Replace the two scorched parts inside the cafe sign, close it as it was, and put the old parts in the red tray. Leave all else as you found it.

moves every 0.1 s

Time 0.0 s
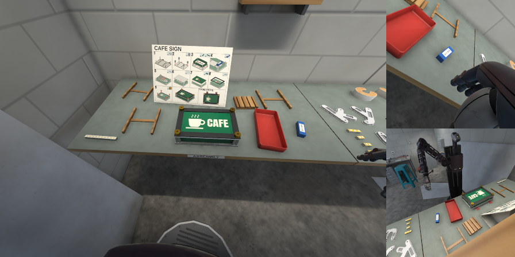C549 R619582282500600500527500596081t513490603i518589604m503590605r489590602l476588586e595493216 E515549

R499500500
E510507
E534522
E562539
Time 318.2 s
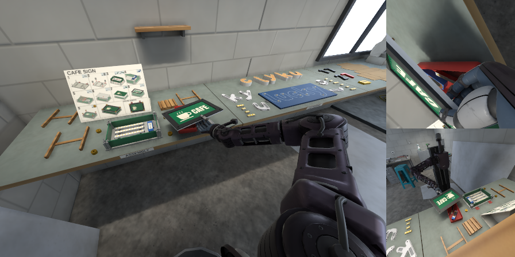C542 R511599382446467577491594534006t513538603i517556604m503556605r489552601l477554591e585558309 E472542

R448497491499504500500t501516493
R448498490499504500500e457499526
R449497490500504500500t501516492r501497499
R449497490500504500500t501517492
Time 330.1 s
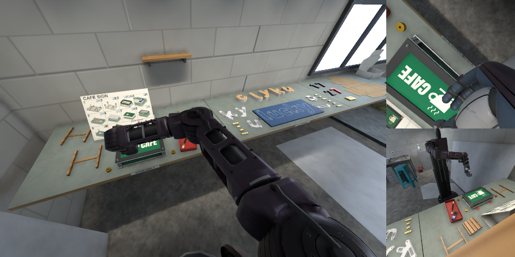C542 R435612353469531590510595471022t512522605i518557605m503556605r490557602l477559591e507561320 E472542

R500475499e501476500
R500476499e500477500
R500476499e500477500
R500477498e500477500
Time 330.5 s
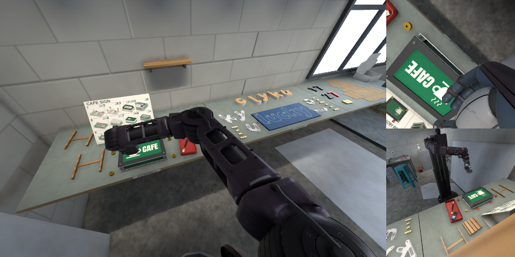C542 R435612354469531590510595471022t512522605i518557605m503556605r490557602l477559591e508562320 E472542

R500477498e500477500
R499477498e499477500
R499479498e500480500
R500483498e500484500
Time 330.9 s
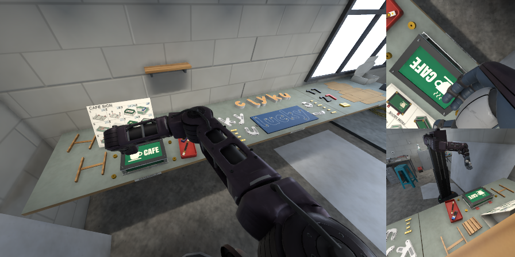C542 R435611353469531590510595471022t512522605i518557605m503556605r490557602l477559591e507560321 E472542

R500487499e500486499
R500493499e498492499
Re500495500
hold
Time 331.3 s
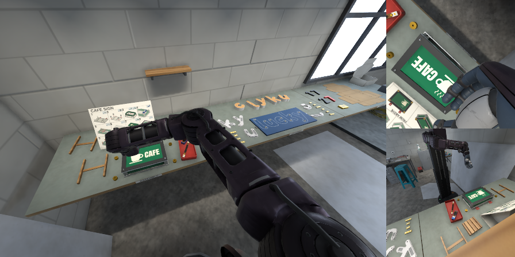C542 R435613353469531590510595471022t512522605i518556605m503556605r490557602l477559591e507561320 E472542

hold
hold
hold
B501501500
B506503501
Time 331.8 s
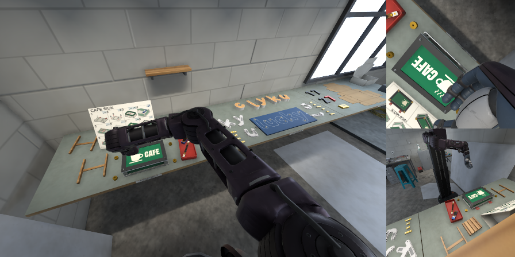C542 R435613354469531590510595471022t512522605i518556605m503556605r490557602l477559591e507561320 E472542

B514508503
R497500500 B522513505
B530517506
B537521507
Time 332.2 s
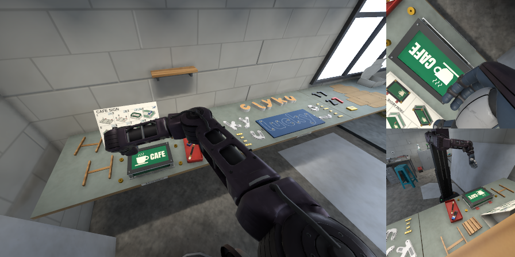C542 R435612353469531590510595471022t512522605i518556605m503556605r490557602l477559591e508561320 E472542

B543524509
B548527510
B553530511
B556532511
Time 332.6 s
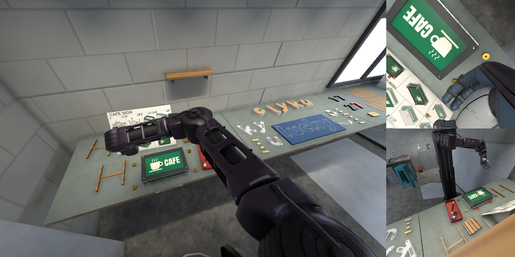C542 R435612353469531590510595471022t512522605i518556605m503556605r490557602l477559591e510561319 E472542

B558533512
B558534512
B558534512
B557532511
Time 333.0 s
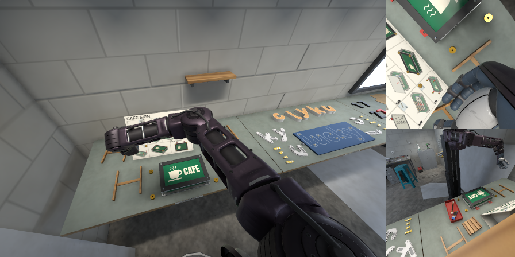C542 R435613353469531590510595471022t512522605i518556605m503556605r490557602l477559591e511561318 E472542

B556531511
B552530511
B547528510
B541524508
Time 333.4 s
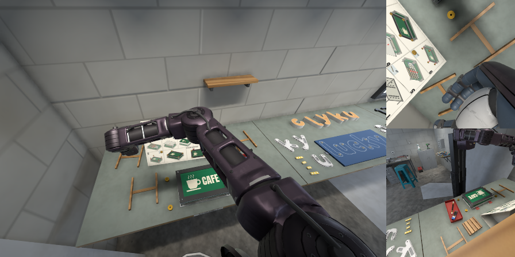C542 R436613353469531590510595471022t512522605i518556605m503556605r490557602l477559591e511561318 E472542

B535520507
B528516506
B521511504
B513507502
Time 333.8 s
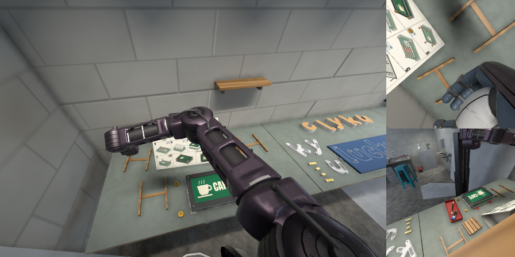C542 R436613353469531590510595471022t512522605i518556605m503556605r490557602l477559591e509561320 E472542

B506503501
hold
hold
hold
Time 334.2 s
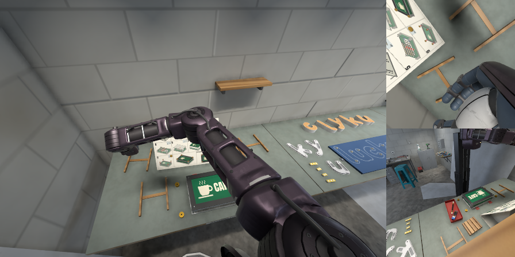C542 R435612353469531590510595471022t512522605i518556605m503556605r490557602l477559591e507561321 E472542

hold
hold
hold
hold
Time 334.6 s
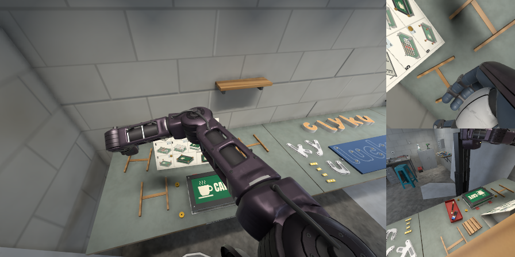C542 R435613353469531590510595471022t512522605i518556605m503556605r490557602l477559591e507561320 E472542

hold
Rt500499500i500502500m501501500
Rt500492502i500510502m501506502r500496498l500499500
Rt500481501i501521501m501516502r500485488l503489496
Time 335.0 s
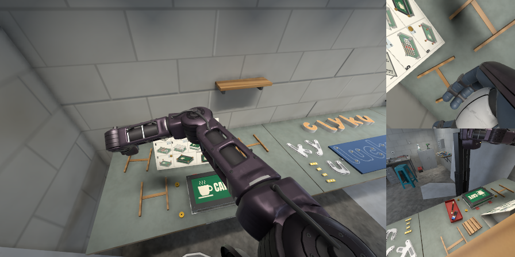C542 R435613354469531590510595471031t512518606i518562607m504560606r490554601l477558591e507561320 E472542

Rt500473499i502527499m501526501r501476470l505478485
Rt500475497i502522497m502527499r502482461l505475467
Ri501513497r501492467l503485465
Rr500499485l501495477
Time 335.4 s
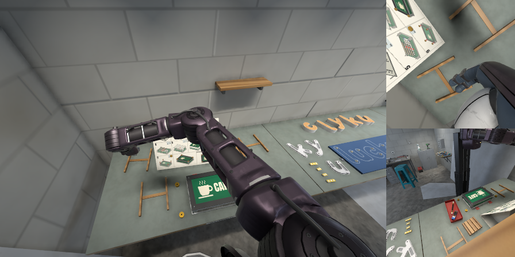C542 R435612353469531590510595471081t512491604i520588604m505588606r492533560l482532557e507561320 E472542

Rm500503499r500500496
Ri500501500r500500498
Rl500500498
hold
hold
Rr500501499l500501499
hold
hold
Rl500500499
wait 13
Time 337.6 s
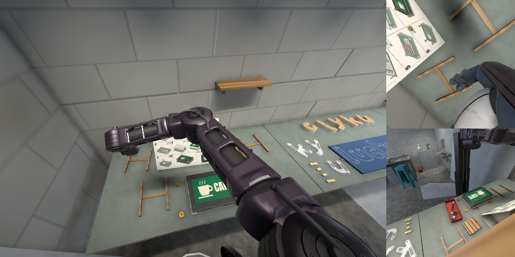C542 R435613353469531590510595471081t512490603i520589604m505590605r492534556l482532550e507561320 E472542

R503499494497506499500t500513501i500489501m500491500e497494499
R508499488493513498500t500516501i500485501m500487500e491487497
R515497480488522498500t500515500i500486500m500488500e488478497
R521497474483531498500t500512500i500488500m500488500e488472496
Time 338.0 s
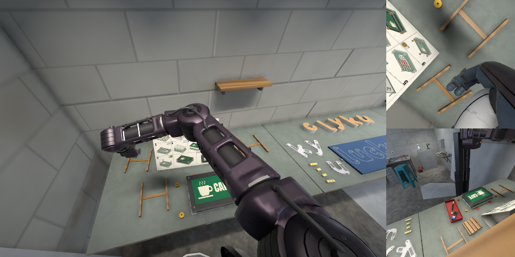C542 R439613349486540590506591460060t512504604i520575605m505578605r492534556l482532550e504556319 E472542

R524497471481536500500i500489500m500488500
R526496470480539503500t500507500i500494500m500489500
R529499470479540506500i500496500m500495500
R529497471480539508500i500499500m500499500
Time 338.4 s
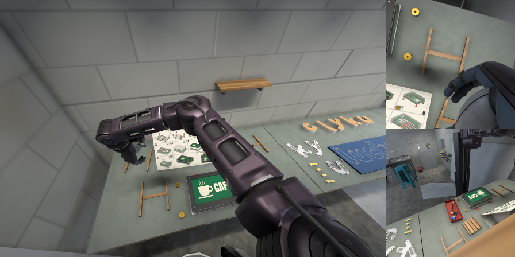C542 R452614337529565571474576441041t512513604i520566605m505566605r492534556l482532550e507552321 E472542

R530497471481539511500t501510499i500494500m500497499r500500499l501501499
R530497471483539514500t501504500i500498500m500497500l501500500
R530498473486538515500t501513498i499493499m500492499r500500498l500500499
R529498474488536516500t500495501i500502500m500500501r500500501l500500501
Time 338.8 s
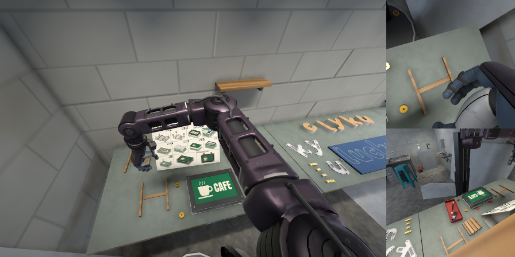C542 R464613324543585531431553451030t513520604i520562605m505563605r492534555l482533549e525554326 E472542

R527499475491533516500r500500501
R526499476494531515500
R524501477496529514500m500502500
R522503478497526514500i500501500
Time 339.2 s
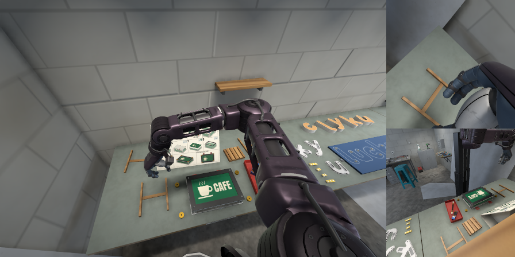C542 R475614313530595506406531486037t513514605i520564605m505564606r492534556l482533550e548557325 E472542

R520506479499524513500
R518511481500523512500
R515526485500519510500e515481496
R511542488500514507500
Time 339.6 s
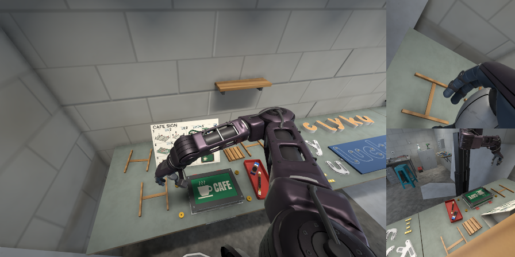C542 R482619306513599498402513516038t513514605i520565605m505565605r492534556l482533550e561559322 E472542

R508555492501510505500
R506561493501508504500
R505562495501506503500
R505563495501506503500
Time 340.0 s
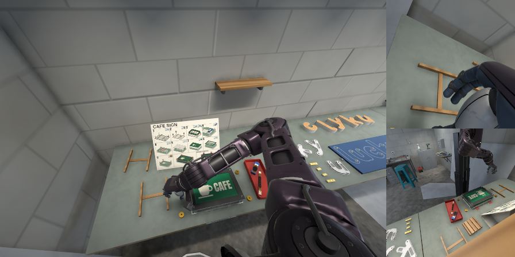C542 R485643303507600497404507528038t513514605i520565605m505565605r492534556l482533550e563572319 E472542

R504563495502506503500e500544484
R504563495502506503500e499542482
R504561495502506503500e498541479
R504556495502506503500e498538478
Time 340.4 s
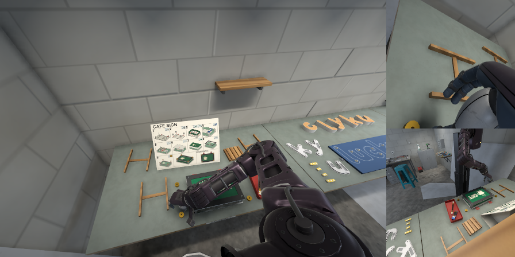C542 R487670301502600498407503537038t513514605i520565605m505565605r492534556l482533550e562590312 E472542

R504544496502504502500
R502529497501503501500
R500514499
hold
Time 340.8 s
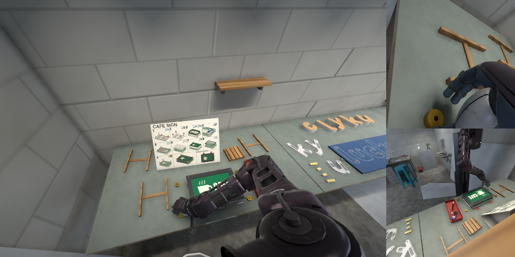C542 R488683300500600499409501541038t513514605i520565605m505565605r492534556l482533550e561599306 E472542

hold
hold
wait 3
R499500501
hold
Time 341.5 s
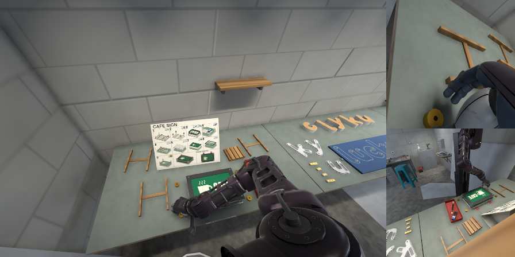C542 R488683300501600500409501541038t513514605i520565605m505565605r492534556l482533550e561599306 E472542

hold
hold
R500505499
R500510499
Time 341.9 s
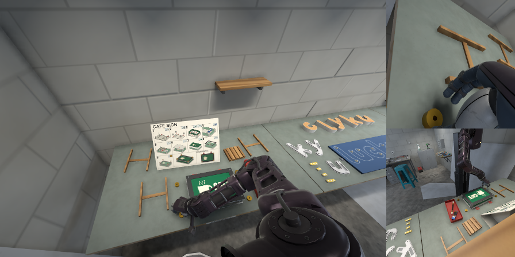C542 R488684300501600500409501541038t513514605i520565605m505565605r492534556l482533550e561599306 E472542

R499514500
R498515500
R499512499
R500508499
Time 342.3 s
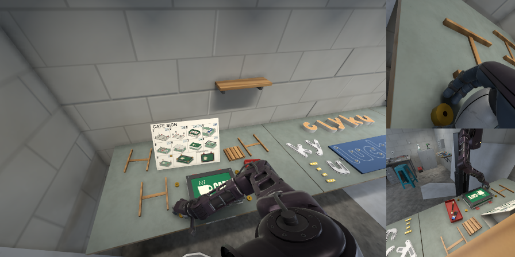C542 R488690300501600500409501541038t513514605i520565605m505565605r492534556l482533550e560603304 E472542

hold
hold
hold
Rt500506500i500495500m500495500
hold
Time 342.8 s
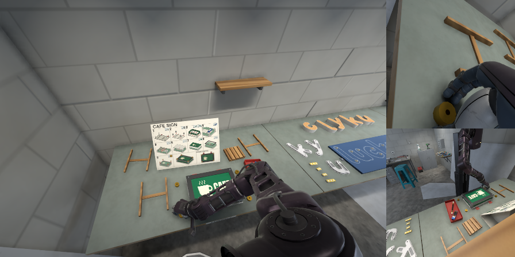C542 R488691300501600500409501541038t513514605i520565605m505565605r492534556l482533550e559603303 E472542

Rt500506500i500495500m500495500
Rt500506500i500495500m500495500
Rt500505500i500495500m500495500
Rt500505500i500495500m500495500
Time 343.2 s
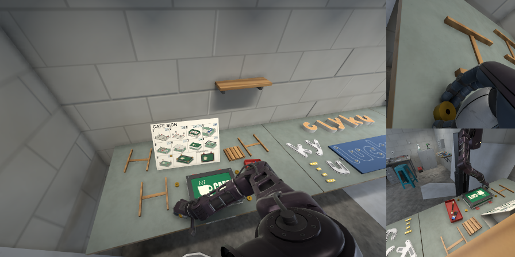C542 R488691300501600500409501541024t513521605i520558605m505558605r492534556l482533550e559603303 E472542

R499500500t500500499i500495500m500499500
Rt500503499i500499500m500498499
Rt500509497i499498499m500496498r500500499l500500499
Rt501514497i499497499m500495498r500500497l500500498
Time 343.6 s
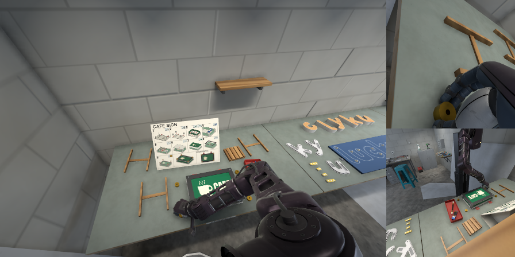C542 R488691300501600500409501541021t513522605i520555605m505556605r492534556l482533550e559603303 E472542

Rl501500498
Ri500496499m500494498l501500498
Rt500510497r500500498l501500498
Ri499495498r500500498
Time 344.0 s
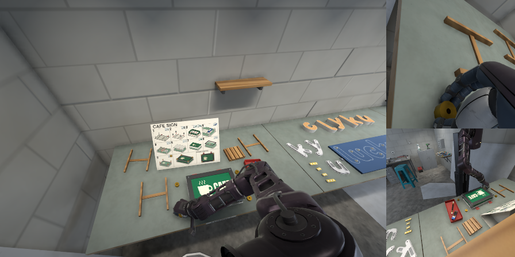C542 R488691300500600500409501541019t513524604i520555605m505557605r492534553l483533548e559603303 E472542

Rr500500498l500500498
R499498499
R499495499i500496499r500500498l500500498
R500489499
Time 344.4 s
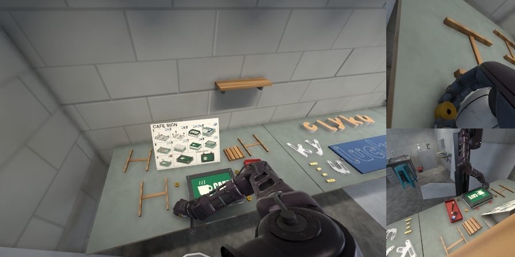C542 R488690300500600500409501541019t513524604i520555605m505556605r492533551l482533546e560603303 E472542

R501482500
R502470501500498500500r500501498l500501498e510480512
R505457501500495500500e514470517
R515457504500489500500t501512497m500493498e521462516
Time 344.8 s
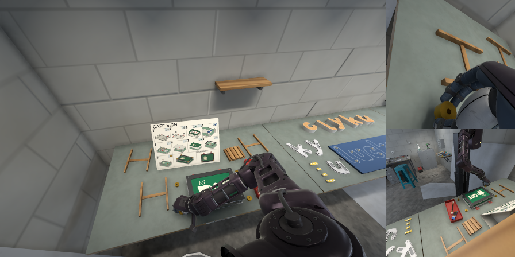C542 R489677301500600500408500538019t513524604i520555605m505557605r492534548l482534544e564595308 E472542

R529471508500480500500t501514497i499495499r500501499l500501499e525457513
R534487510500476500500t502515496i499494499m499491497
R529500508500479500500
R519505506500486500500r499501499
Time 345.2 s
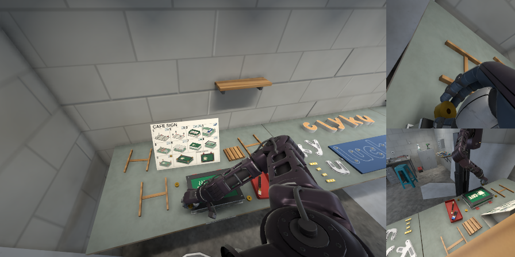C542 R500670304500600501401500513019t513525605i520555605m505557606r492535547l482535543e572581312 E472542

R508504502t500512496i499495498m500492497
Rt500510497i499496498m500494497
Ri499496499r500501500
Rm500494498
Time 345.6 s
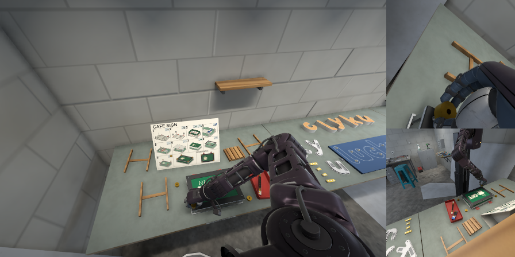C542 R504672305500600500400500504019t513524604i520554605m505556605r491536547l482535543e572579312 E472542

R500501499
R501503499
R501504498
R500504498
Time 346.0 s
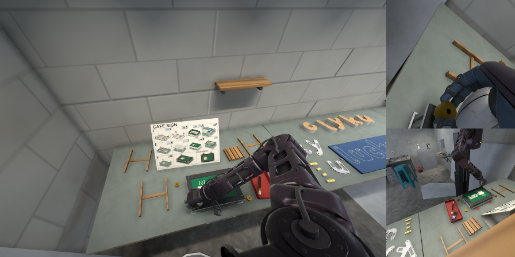C542 R504673305500600500400500504019t513524604i520555605m505557605r491536547l482535543e572580312 E472542

R499504499500499500500
R499504500
R500504499
R500503499
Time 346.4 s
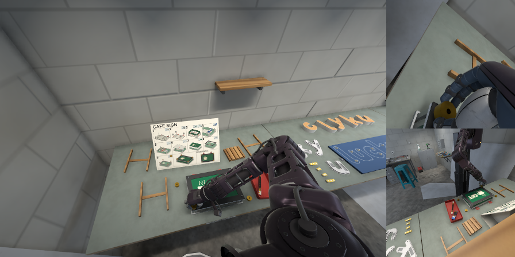C542 R504675305500600500400500503019t514524604i520555605m505556605r491536547l482535543e572582312 E472542

hold
hold
R498501499500522500500t499509498
R498501499500545500500e522529470
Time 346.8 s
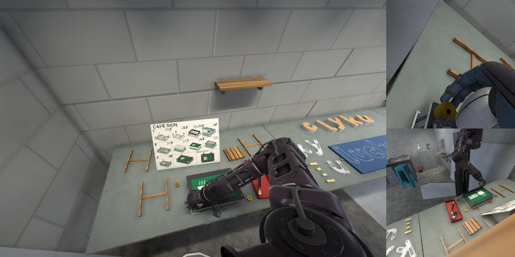C542 R504675305500600500400500506019t513524605i520554605m505556605r491536547l482535543e574584309 E472542

R500500500500555500500t500512497i499498499
R499500501500556500500t502512497i499497499
R499500501500556500500t502513497i499496499m500493498e491533480
R499500501501553500500t501509498i499497499m500494498
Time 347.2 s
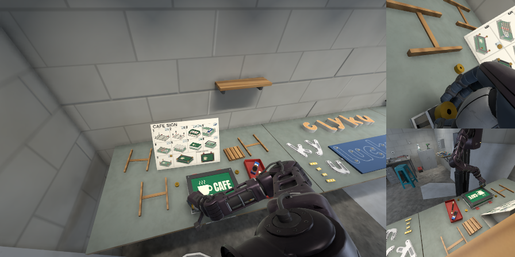C542 R504675305500600499442501581019t513524605i520554605m505556605r491536547l482535543e576598299 E472542

R499500500501538499500t500503499i500499499m500498499
R500500500500517499500t499499500i500501500m500501500
R500500500500485500500t499497500i500503500m500503500
R500500500501458500500t500497500i500503500m500503500e516472514
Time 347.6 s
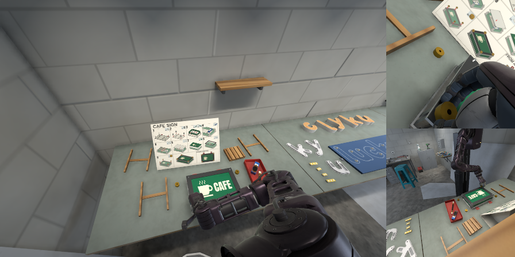C542 R504675305500600499463500593022t512522605i520556605m505558605r491536547l482535543e574602296 E472542

R500500500501445500500
R500500500500442500500m500501500
R499499499499442500500t500499500m500499500r500500501l500500501
R498499498499442500500m500499500r500498502l500499503e481463536
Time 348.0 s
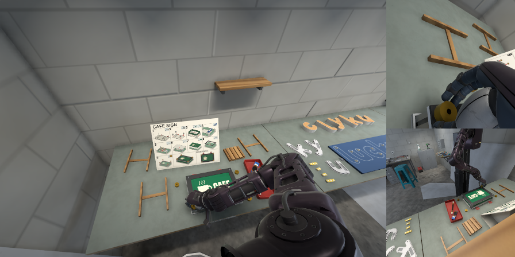C542 R504675305501600500407501537026t512520605i520558605m505560605r491536547l482535543e576589304 E472542

R498499498500442501500r500499503l500499502
R499498501500442501500i500501501
R500498503500447500500r500500502l500500501
R500498503500452499500e446477523
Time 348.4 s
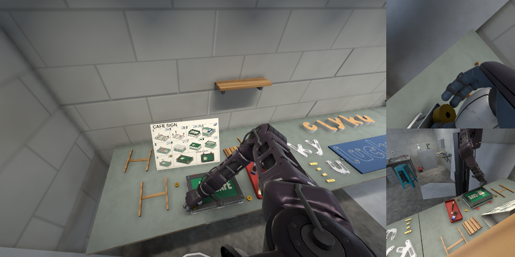C542 R503675304499600500409499459029t513518605i520559606m505559605r491535550l481534545e557575320 E472542

R500498501500450499500t499502499r500500502
R502499499500445499500t500503499l501500501e461499506
R502499499500442499500e466505502
R501499499500441499500r500499501l500500501e470511499
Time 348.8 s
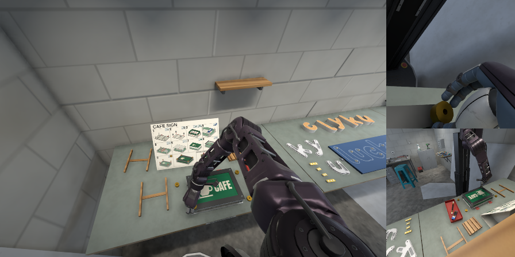C542 R504675305499600500462500407028t513519604i520559606m505559605r491535552l482534546e541573324 E472542

R501499499500442499500l500500501e476515496
R501499499500442499500e478517494
R501500499501442499500e480518493
R501500500501442499500e476512494
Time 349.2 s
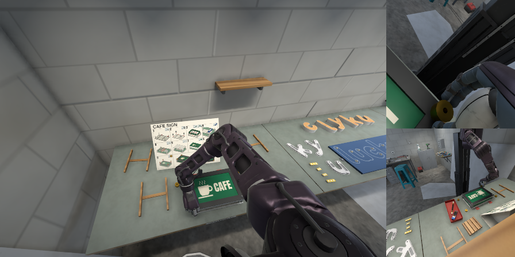C542 R504675304499600500543500410027t513520604i520559606m505559605r492534553l482534547e531579322 E472542

R500499500501442499500t499500500
R500499500501442499500t500501501i500496500m500498500r500500503l501499503
R500499500501442499500t500504501i500493500m500495500
R500499499500443499500t500504500
